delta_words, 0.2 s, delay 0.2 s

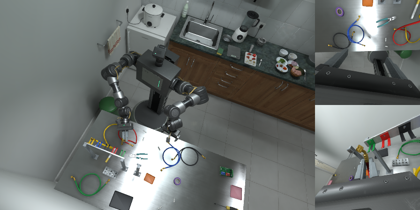R -81 1223 382, 9 29 -95, -93 36 2, 10. L 223 1148 407, 0 100 0, -83 0 56, 110. Base. Camera 1575, 11 87 49, 99 -12 0

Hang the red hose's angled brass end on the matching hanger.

R left 39 down 35 near 3 tipnear 17 cw 12 tipleft 20 close 10 L right 0 tipaway 0 B500500500
